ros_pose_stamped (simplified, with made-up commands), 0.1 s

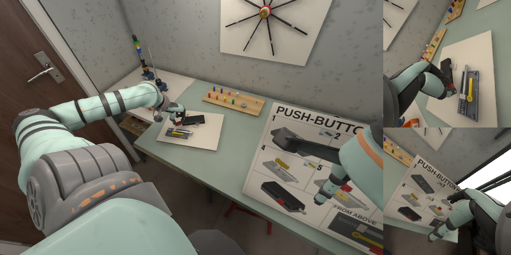R 342 31 294, 0 0 -100, 100 0 0, 81, tips 13 -10 103, 18 89 104, 3 90 105. L 336 509 53, -8 2 -100, -99 15 8, 5, tips 13 -26 105, 13 -50 105, 5 -38 53. Camera 119 67 566, 35 56 -75, 77 -63 -11
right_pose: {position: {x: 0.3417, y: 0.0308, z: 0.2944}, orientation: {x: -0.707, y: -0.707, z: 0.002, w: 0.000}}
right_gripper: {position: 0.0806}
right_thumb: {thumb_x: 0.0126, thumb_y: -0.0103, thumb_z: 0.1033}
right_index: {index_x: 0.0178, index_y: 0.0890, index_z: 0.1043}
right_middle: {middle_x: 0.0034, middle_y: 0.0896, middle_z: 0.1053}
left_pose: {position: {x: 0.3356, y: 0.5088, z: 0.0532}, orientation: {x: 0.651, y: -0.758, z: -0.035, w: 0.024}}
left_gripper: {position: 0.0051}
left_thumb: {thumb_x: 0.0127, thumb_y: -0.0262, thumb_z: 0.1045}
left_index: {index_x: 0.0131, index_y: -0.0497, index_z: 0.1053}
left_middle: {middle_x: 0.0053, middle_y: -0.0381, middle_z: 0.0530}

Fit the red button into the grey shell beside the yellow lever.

right_pose: {position: {x: 0.3417, y: 0.0308, z: 0.2943}, orientation: {x: -0.707, y: -0.707, z: 0.001, w: 0.000}}
left_pose: {position: {x: 0.3206, y: 0.4894, z: 0.0514}, orientation: {x: 0.509, y: -0.859, z: -0.046, w: 0.028}}
left_gripper: {position: 0.0000}
left_thumb: {thumb_x: 0.0137, thumb_y: -0.0374, thumb_z: 0.1014}
left_index: {index_x: 0.0152, index_y: -0.0396, index_z: 0.1022}
left_middle: {middle_x: 0.0053, middle_y: -0.0381, middle_z: 0.0528}
